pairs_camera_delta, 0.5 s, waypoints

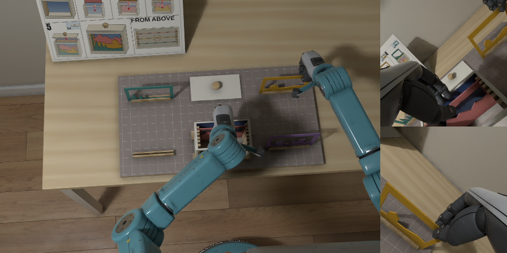R 327 -146 1416, 0 30 95, -7 -95 30, 0, tips 15 40 125, 21 53 125, 4 54 126. L 90 1 1346, -1 25 97, 7 97 -25, 13, tips 15 -33 124, 21 -61 126, 4 -61 125. Base. Camera 1429, 0 -30 -95

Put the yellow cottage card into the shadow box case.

R: position x=+0 y=-1 z=-11 rotation rx=+0.0 ry=-0.1 rz=-0.5 thumb thumb_x=+1 thumb_y=+6 thumb_z=-2 index index_x=+0 index_y=-4 index_z=-1 middle middle_x=+0 middle_y=-3 middle_z=-1 | L: position x=+0 y=-8 z=-30 rotation rx=+0.0 ry=+0.8 rz=+2.4 grip=+7 thumb thumb_x=+0 thumb_y=+4 thumb_z=+0 index index_x=+0 index_y=-3 index_z=+0 middle middle_x=+0 middle_y=-4 middle_z=+0 | base forward=+0 left=+0 turn_left=+0.0
